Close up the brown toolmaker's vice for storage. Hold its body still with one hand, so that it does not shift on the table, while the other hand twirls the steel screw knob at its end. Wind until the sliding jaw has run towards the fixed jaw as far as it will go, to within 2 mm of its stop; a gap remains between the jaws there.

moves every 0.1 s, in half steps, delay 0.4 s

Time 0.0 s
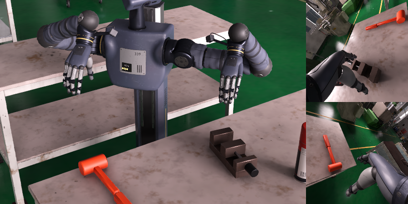C529 R438689627500600500469500405096t515488623i521606624m504606625r487607622l472604602e393674703 L564706641500600500531500595096t515512623i521394624m504394625r487393622l472396602e609712709

hold
Rt507504501i500503499m500501500
Rt537527501i501509496m500509499r500504499
Rt558557487i503525486m500522495r499513495l497504497
Rt549581466i505530479m500538483r497528485l494509493
R500500500t509586453i504527478m500535479r496530480l490516486
Rt485560464r496521484l491516485
Rm501508492r498510490l494510489
Rt487512492i501505494m501503497r499505495l497505494
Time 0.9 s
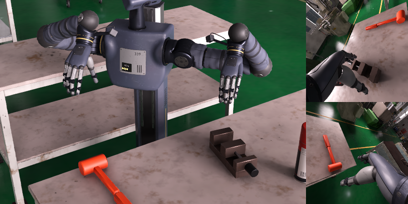C529 R438689627500600500469500405081t566527618i523622616m504623622r487616618l470606602e393674703 L564706641500600500531500595096t515512623i521394624m504394625r487393622l472396602e609712709

Rt493505497i501504496l498504495 Lt500499500i500501500m500501500r500501500
R514508505498494499500m500501499l499503497 L500506490501504496500t500491501i500509501m500509500r500509500l500507504
R535520513498486499500t498501501i501503496l500502497 L504516474501512491500t500488501i500513501m500512500r500512500l500509505
R557534520497478498500i500503496l500502497 L507528456502520487500t500485501i500514501m500512500r500512500l501509504
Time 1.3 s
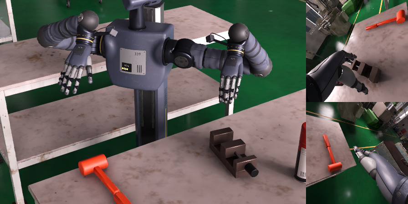C529 R438689627500600500469500405031t561600576i526639602m504652603r483643599l461620589e393674703 L564707641500600500531500595096t515512623i521394624m504394625r487393622l472396602e609712709

R574544524495472496500i500501499l500500499 L509536440503526482500t500487500i500512500m500512500r500512500l501510504
R583548528495468496500t501500500 L511540434504530478500t500488500i500511500m500512500r500512500l500508502
R586550528496468495500t500500499l500499501 L511542434504530478500t500488500i500511500m500512500r500512500l500509501
R586550528495468494500t501500500i500501499 L511542434502530480500t500495500i500504500m500507500r500506500
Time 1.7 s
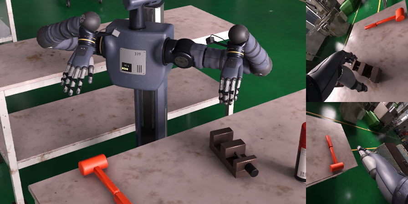C529 R443692628501600499475499403030t556604574i527643598m505653602r482645597l460623585e392677702 L565709637504600500537498593082t515502624i521406625m504404625r488403622l472403606e609709708

R586550528494468495500t497501500 L511542434502530480500t500497500i500505500m500505500r500505500l500505500
R585550530495468496500t494502501 L511542434504530478500t500497500m500504500r500504500l500505500
R585550530496468495500t495502500 L511542434504532478500t500496500i500504500m500501500
R586548528495466494500t499500500 L511542434501532478500t501485498i500509499m500504499
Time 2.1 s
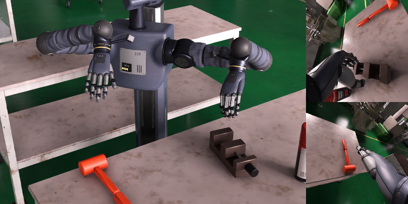C529 R461703634504600496498496400031t557603574i527644597m505653602r482645597l460623585e393683699 L568718623520598502555488583052t515487624i521420626m504419625r488418622l473415609e606700703

R586550528494466495500t501500500 L510542435501530478500t500497500i500502500m500502500
R586550531495468496500t503499500 L511542437502530480500t500503500i500497500m500501500e457480447
R585550530495468496500 L513542435502530480500m500499500e454490444
R586550528494468495500 L512540439502528480500m500499500
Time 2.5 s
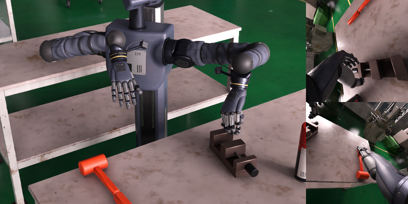C529 R480713640509599493522491403029t553605574i527645595m505653602r482645597l460623585e397690696 L571727608535594498570475567044t515482624i521424626m504422625r488423622l472420609e600690694

R586550528495468494500t501499500e537508490 L509534447503526482500
R585550530496468495500e538480495 L506526458501522486500e461494465
R583548528495468496500t499500500e542474496 L505518469500516490500e468494472
R583548528494468495500e549500494 L505510484500508493500e482496484
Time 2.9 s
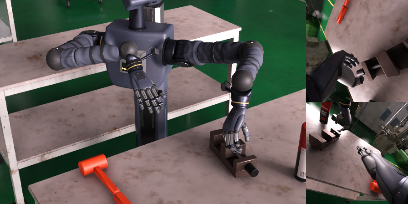C529 R499724646513599492545487412030t556604574i527645595m505654602r482645597l460623585e405697692 L574736594548587491578462550043t515482624i521424625m504424625r488423622l472420609e590686682

R584548527494468495500 Le494498495
R576548518495470494500
R562546506496472495500t501500500e542552493
R542538493495478496500e534550495
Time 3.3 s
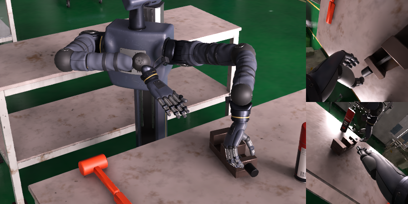C529 R518735653518598492565482426031t556604574i527645595m505654602r482645597l460623585e415695690 L576741585555582485580454538044t515483624i521423625m504423625r488423622l472420609e582686675

R525528486497484498500
R511518488497490498500
R504510495
hold
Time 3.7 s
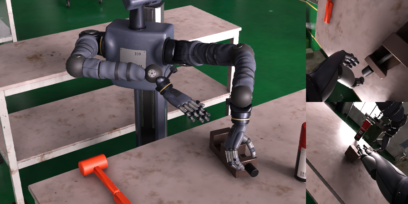C529 R533746656522597493579478443031t556604574i527645595m505654602r482645597l460623585e424705689 L576742585556582485580453538044t515483624i521423625m504423625r488423622l472420609e582685675

hold
hold
hold
R504504498 L500508500503500492500t500501500m500499500r500499500l500499500
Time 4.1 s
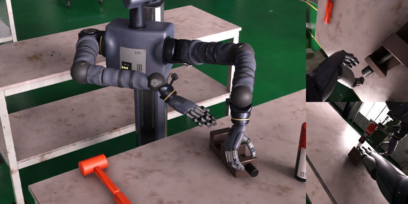C529 R536749654524597493582476448031t556604574i527645595m505654602r482645597l460623585e426707689 L576741585556582485580453538044t515483624i521423625m504423625r488423622l472420609e583685675

R508508496 L503516500507500483500e473484486
R514514495 L504524498509500474500
R516516495500502500500 L502528497511500468500
R516518495 L503534500512500467500
R514520495500502500500 L506532502514500468500t500496500i500503500m500504500r500504500l500504500
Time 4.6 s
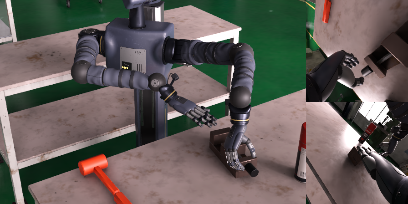C529 R537750653524597493582476448031t556604574i527645595m505654602r482645597l460623585e427707689 L577743585560579487577447537045t515483624i521423625m504423625r488422622l472420609e580683674

R508520496 L512528504511500471500t500492499i500504499m500502499
R504518498 L512522504509500474500t500497500i500503500m500502500r500503500l500504500
R502514501 L511516505507500480500t500492500i500510500m500509500r500509500l500510500
R500510503 L508510503504502488500t500492501i500510501m500511501r500510500l500506500
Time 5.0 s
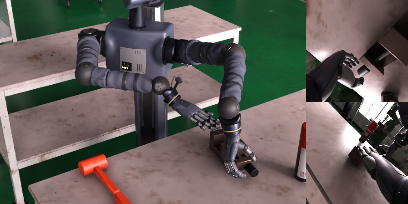C529 R540754652524597492581476447031t556604574i527645595m505654602r482645597l460623585e431710689 L578749585577563493562428531044t515483624i521424625m504423625r488423622l472421609e571683668

R499508502 L505506504t500495500i500502500m500501500r500505500l500504500
Rm500498502 Lt501482494i500508497m500501498l500501500
Rm500498503 L504502501t504466486i499515494m500505497r500499500
Rm500497504r500498502 Lt505463483i499519493m500508497
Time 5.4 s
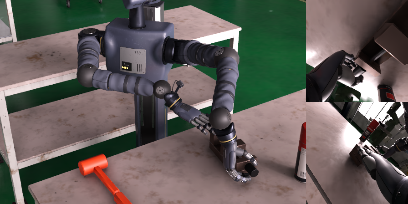C529 R541756652524597492581475447031t556604574i527645595m504655600r482646596l460623585e432711689 L581753586586551496551418527029t515475624i521432626m504431626r488432622l472430609e566684665

Li499521493m500509497
Rr500498502 Lt505463483i499524492m500512496r500503500l500503500
Rm500496504r500498502 L501504498499500504500
Rr500498503 L503502500494500518500t506463483i500524492
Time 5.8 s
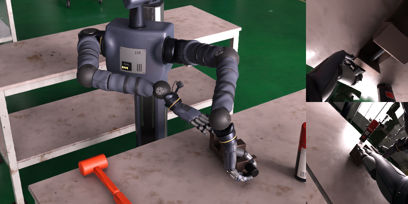C529 R541757652525597492581475447031t556604574i527645595m504655600r482646596l460623585e431712689 L581752586586551496550418527025t514471623i521431625m504430624r488433622l472431609e567684665

L504500501487500535500t506464483
R501504498m501496504 L507498500481500553500t506465485i500522493m501511497r500506498
Rr500499501 L509498501476500567500t506467486e586516555
Rm501496504 L510498503474500573500e586526562
Rm500496505 L510500503474500573500t505469487i499521493r501500500e576534563
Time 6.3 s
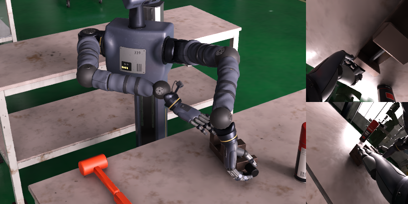C529 R541757652525596492581475447031t556604574i527645595m504654600r482646597l460623585e431712689 L581752586582558494557423529025t514471623i521431625m503430625r487435622l472434609e572684668

Rr500498502 L510502503473500572500t505470488i499520493m500511496r501499500e567548554
L510504503474500570500t505471489i499519494e553550546
L509504501478500561500t505472489r500501500e537548534
R498506499 L507504500482498549500t504479493i499515496m500508497e524536522
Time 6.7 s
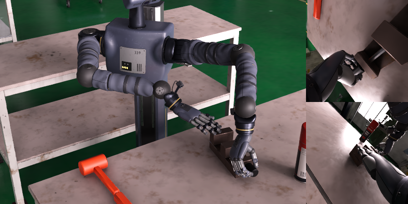C529 R541756652525596492581474447031t556604574i527645595m505654601r482645597l460623585e431712689 L582752587547586482584463539025t514471623i521431625m504430625r487438621l472434609e589689680

L506504499489498529500t501493498i500505499m500503499r500501500
Lt500501500i500499500m500499500r500499500l500499500
L500504497498500503500t500502500i500498500m500499500r500498500l500497500
L501502498t500503500i500497500m500497500r500496500l500496500
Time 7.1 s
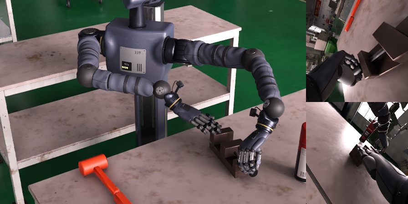C529 R541756652525596491581474447031t556604574i527645595m504653602r482645598l460623585e431712689 L582752587504594466590511541025t514471623i521431626m504430625r487437621l472434609e598698688

Lt500504500i500496500m500496500r500495500l500495500
Lt501506501m500496500r500492500l500493500
L498500499501500498500t501506501m500497500r500492500l500493500
Rr500499501 L494500495508502479500m500501500
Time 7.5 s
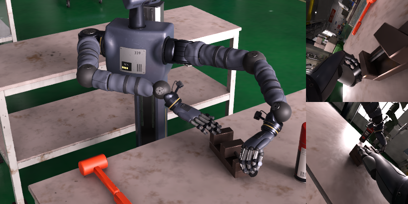C529 R541756652525596491581474447031t556604574i527645595m505654602r483645598l460623585e431712689 L582753587497592462589520541030t514473623i521429626m504428626r487435621l472432609e598699688

L489500495519504454500
Rm500496505 L485500494526504430500
L485502494531502414500l501500500
L485502494533500408500
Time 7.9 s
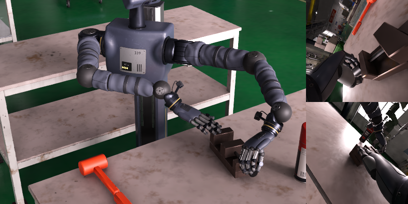C529 R541756652525596491581474447031t556604574i527645595m504654602r482645598l460623585e431712689 L583753587499593463589518541040t514480624i521425626m504423626r487426621l472424609e597698687

Rm500497503 L487502493533498408500t501495500i500506500m500505500r500504500l500505500
L491504496526500420500t501489500m500511500r500511500l500511500
L492506497520500438500i500507500m500506500l500505500
Rm499495505 L497506500512500467500t500496500i500507499m500500499r500505500l500505500
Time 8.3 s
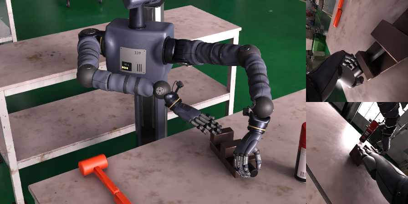C529 R541756652525596491581474447031t556604574i527645595m505654602r483645597l460623585e431712689 L581753586548586481585461537040t514481624i521425626m504425626r487425621l472423609e582683675

L500502503503500492500t500494498m500504498r500504500l500505500
Rr499498502 L503498502494500518500t502477492i499513496m500508497
Rm499495506 L505496504489500536500t504464485i499520493m501512496
Rm499495506 L506496505481500553500t504463483i499521492m501512496
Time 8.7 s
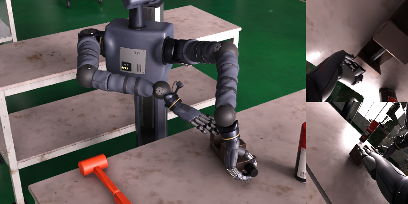C529 R541757651525596492581474447031t556604574i527645595m505654601r483645597l460623585e432712689 L581752585585552494552418526029t515474625i521431626m504431626r487435622l472431609e562680664

L508496503477500565500t505464484i499522492m501514495r500501500l500501500
Rr500498502 L509498504475500571500m500515495
Rm500494506 L509502504475500571500t506467486
Rr500498503 L509504504475500571500t506470488i499520493m500514495
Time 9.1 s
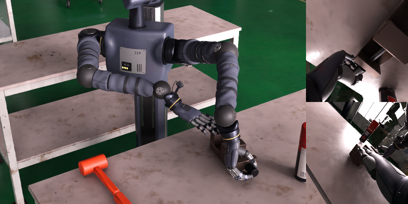C529 R541756652525596492581474448031t556604574i527645595m504654601r482645597l460623585e432712689 L581752586575565491564430531025t514471623i521432626m504431625r487438622l472436609e573680670

Rr500498503 L510506503477500570500t506473490i499519494m500513496
Rr500498502 L509506501481500560500t505475491i499517495m501512496
Rr500499501 L507508500483500547500t504481494i499513496m500509497
L504508498489500529500t501493499i500504499m500503499
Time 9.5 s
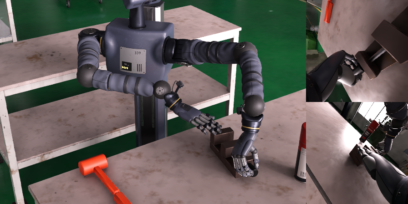C529 R541756652525596491581474447031t556604574i527645595m504653602r482644598l460623585e431712689 L582752586535591476589476540025t513471623i521432626m504430626r487438622l472437609e592690683

L501506498t500501500i500499500m500499500r500499500l500499500
Rm499495505 Lt500502500i500498500m500498500r500497500l500497500
Lt500503500i500497500m500497500r500496500l500496500
Lt500503500i500496500m500496500r500495500l500495500
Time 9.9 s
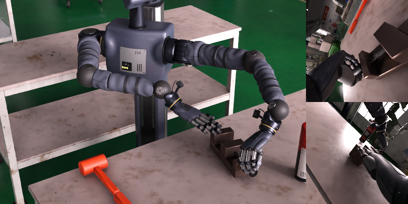C529 R541756652525596491581474447030t556604574i527645595m505653602r482644598l460623585e431712689 L582752586498593463590518540026t514471623i521431626m504430626r487439622l472437609e598699688

Lt501508500i500495499m500495499r500489500l500489500
Rr499499501 Lt501506501i500497500m500499500
Lt501504501i500499500
Rm499495506 L496500499505500486500m500501500
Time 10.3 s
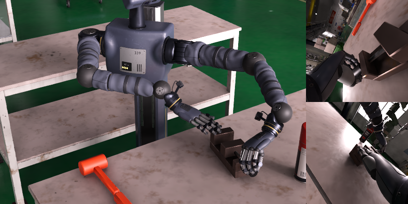C529 R541756652525596491581474448031t556604574i527645595m505653602r483645598l460623585e431712689 L582753586496592462589520540032t513475624i521428626m504427626r487435622l472433609e598700688

L492500497514500463500t501500500
L486498495522502439500
L485500494529502420500
L486500495531500409500
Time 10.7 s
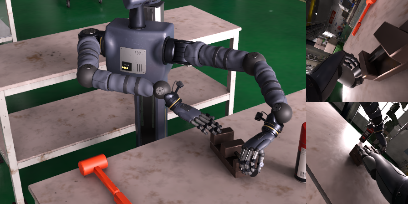C529 R541756652525596491581474448031t556604574i527645595m505653602r482645597l460623585e431712689 L582753586497593463590519540041t514481624i521425626m504425626r487425622l472423609e597699687

L488502493532498405500t500499500i500502500m500501500r500501500l501501500
L489504495530498415500t500491500i500510500m500510500r500509500l501510500e371454426
L490506497526500430500t500494499i500503499m500502499r500506500l500506500
L493504500516500455500t502480495i499510497m500506498r500506500l500506500
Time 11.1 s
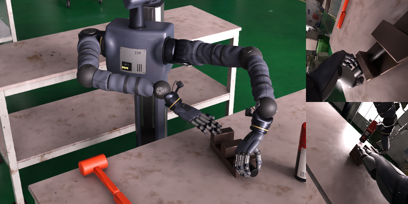C529 R541756652525596491581474448031t556604574i527645595m504654602r482645597l460623585e431712689 L581753586541589479587468538041t515481624i521425626m504425626r487425622l472423609e585685677

Lt500501500i500502500m500501500r500505500l500505500
L500500500497500510500t501485496i500510498m500506499
L503498502492500529500t503470489i499518495m501510497
L506496502484500545500t505460482i499522492m501512496
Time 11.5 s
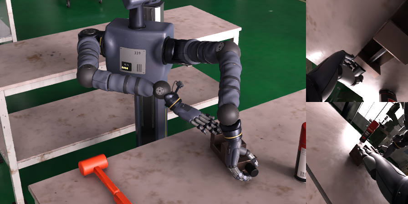C529 R541756652525596492581474448031t556604574i527645595m505654602r482645597l460623585e432712689 L581753586584554494553420526030t515475624i521431625m504429625r487431622l472430609e562680665

L508496503478500561500
L509498504475500571500i499523492m500513495r500501500
L509500504474500573500m500514495
Rm499494505 L509504501475500571500t507465485
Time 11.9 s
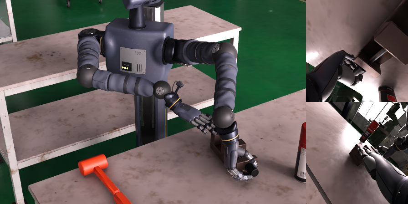C529 R541756652525596492581474448031t556604574i527645595m505654602r482645597l460623585e432712689 L581752586578562492561427529025t514472623i521433625m504431625r487436622l472435609e571680669

L509506501475500571500t507468486i500522492m501513495
Rr500499501 L509508501477500565500t507470488i500520493m501512495
Rm499493507 L509508501481500553500t506474491i500518494m500511496
L506508499487500535500t503487497i499509498m500505499
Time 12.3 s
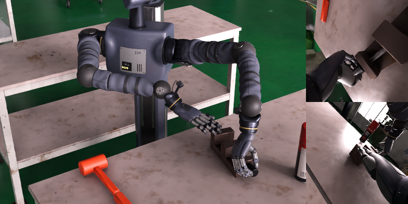C529 R541756652525596491581474448031t556604574i527645595m504654602r482645597l460623585e432712689 L582752586539589478587471539024t513471623i520432625m504431625r487437622l472435609e590689681

Rr500499501 L502508497494500518500t499500500i499500500m499500500
Lt499501500i499498500m500499500r500498500l500498500
Rm498493507 Lt500502500i499498500m500498500r500496500l500496500
Lt500503500i500497500m500496500r500495500l500495500
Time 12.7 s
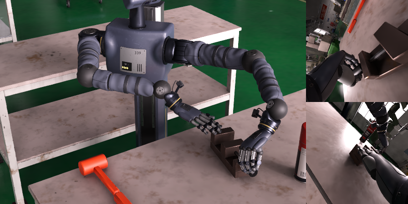C529 R541756652525596491581474448030t556604574i527645595m505653602r482645598l460623585e431712689 L582752587500593463590516540025t514471623i522432625m504430625r487437622l472435609e598699688

Lt501508500i500494500m500493500r500489500l500490500
Rm498493508 Lt502508501i500496500m500496500r500491500
Lt502505501m500500499
R495506496501500506500m498494507r500500501 L497500500505500486500
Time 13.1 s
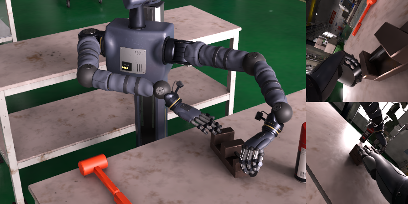C529 R541756652525596491581474448030t556604574i527645595m505653602r483644598l460623585e431712689 L582753586495592462589521540030t513474623i521430626m504428626r487434622l472432609e598700687

R494506495497500508500m498495506 L493500500514500463500t500499500m500502500
R492506494494500508500 L486500495523502438500t500499500
R489506492491498509500r500501498 L483500493529502420500
R489506492493498510500m498496505 L485500494531500409500
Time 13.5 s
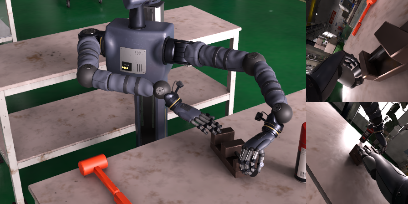C529 R541756652525596491581474448030t556604574i527645595m505653603r483644598l460623585e432711689 L582753586496593463590520540042t515482624i521425626m504424625r487425622l472423609e597699687

R490506493494500508500 L488502493532498405500t500499500i500502500m500501500r500501500e377426421
Rr499501499 L489504495531500414500t500491500i500506500m500510500r500510500l500509500
Rm497494506r499501498 L491506496525500429500t500489500i500506500m500511500r500511500l500511500
Rr499502497 L494508498516500455500t500496500i500506500m500506500r500506500l500505500
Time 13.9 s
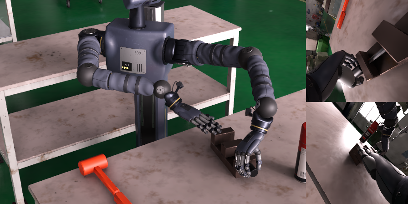C529 R540757650521597485583474451031t556604574i527645595m505654602r483644599l460623585e431710689 L581753586541589479587469538041t515481624i521425626m504425625r487424622l472423609e585686677

Rm497495505r500502497 Lm500502499r500504500l500504500
Rm497495504r500502498 L503500502497500510500t501483495i500509498m500505498r500504500l500504500
R498504499m497494505 L505496504490500530500t503468488i500515495m501509496
Rr500502497 L505496504483500547500t505461484i500519493m501512496
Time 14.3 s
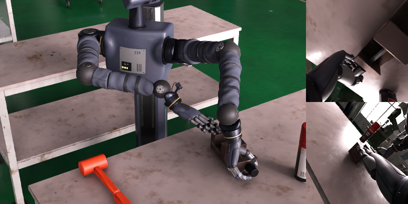C529 R539757650520597483584474452031t556604574i527645595m505654602r482644599l460623585e432709689 L581753586584554494553420527029t515475625i521431626m504432626r487434622l472432609e562680665

Rr500503496 L508496503478500561500t505465485i499519493
Rm498495505 L508498503477500570500t506466486i499520493m500513495r500501500l500501500
Rr500502497 L508502503475500571500t506468487
Rm499496505r500502497 L508504503475500571500t505471490i499518494m500513496
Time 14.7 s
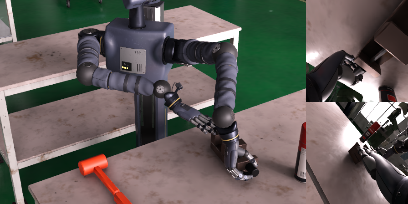C529 R539757650520597483584475452031t556604574i527645595m504653601r482645598l460623585e432709689 L581752586578562492562427529025t514472623i521433626m504432626r487438622l472436609e571680669

L509508504477500572500t505474491i499516495m500511496
Rm499495506r500502498 L509510501477500565500t505477493i499514496m501510497
Rm499494507 L509510501481500553500t505480494i499512496m501509497
Rm499495506r500502497 L506510499489500536500t502490498i499506499m500504499
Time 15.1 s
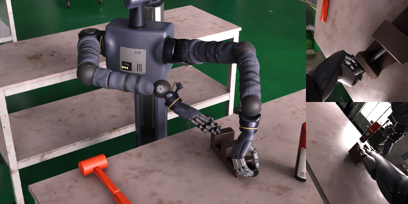C529 R539757650519597483584475452030t556604574i527645595m503653602r482645598l460623585e432709689 L582752586540589478587471539024t513472623i522433626m504432626r487439622l472437609e591689682

L502510497494500518500t499500500i500501500m499500500
Rr500499500 Lt500502500i500499500m499499500r500498500l500498500
Rr500498502 Lt500503500i500498500m500498500r500496500l500496500
Rm498495505 Lt501503500i500496500m500496500r500495500l500495500
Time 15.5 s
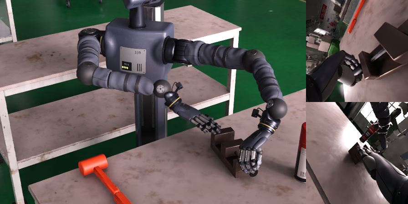C529 R539756650520597483584474452030t556604574i527645595m504653602r482646597l460623585e431709689 L582752587500593463590516540025t513472624i521432626m504431626r487439622l472437609e598699688

Lt501507500i500493499m500493499r500489500l500489500
Lt502506500i500495499m500495499r500489500l500489500
Lm501498499
L498500499504500495500t501501500m501501500
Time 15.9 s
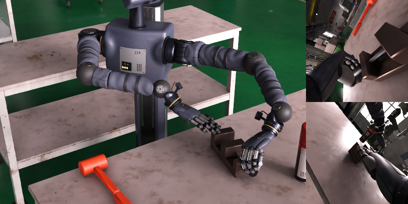C529 R539757650520596483584474452031t556604574i527645595m505653602r482645597l460623585e431709689 L582752586496592462589521540031t513476624i521430626m503429626r487436622l472434609e598700688

L494500498510502475500
Rm498495505 L490500497518502451500i500501500
L485500494526500427500l501500500
Rm498496504 L485502494531500414500
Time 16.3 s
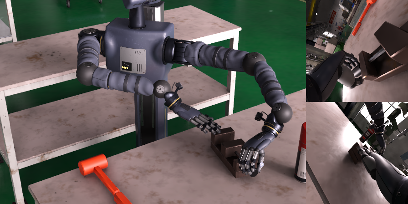C529 R539757650520596483584474452030t556604574i527645595m505653602r483645597l460623585e431709689 L582753586496593462589520540042t514482624i521425625m504424625r487425622l472423609e598700687

L485502494533500408500
L489504495531500409500t500496501i500504501m500505500r500505500l500504500e373440423
Rm499495505 L491504496528500421500t500489501i500511501m500511500r500511500l500511500
L492504497521500441500t500495500i500505500m500505500r500506500l500506500
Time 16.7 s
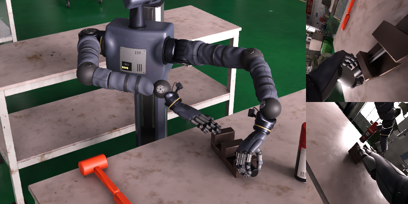C529 R539757650520597483584474452030t556604574i527645595m504653602r483645597l460623585e431709689 L582753586534591476589477539041t515482624i521426625m504425625r487424622l472422609e588688679

L496506499510500470500t501488497i500507498m500504499r500506500l500507500
Rm498495506 L500502500501500496500t502477492i499512496m500506497
Rm498494507 L503498502493500520500t504465486i499518494m500509496
L503496502487500538500t505462483i499520493m500511496
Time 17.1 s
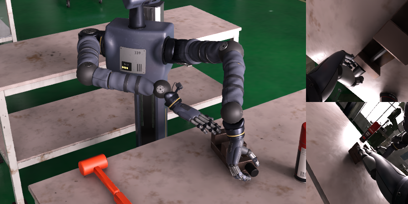C529 R539757650520597483584474452031t556604574i527645595m504654601r483645597l460623585e432709689 L581752586581558493557423528029t515475625i521432626m504431626r487432622l472430609e564680665

L505498504483500554500t506462483i499523492m500513496r500502500l500502500
L508498503479500566500i499524491m501514495
L509500504475500571500t507464484i499523491m501514495r500502500
L510504503474500573500t506467486i499521492m501513495
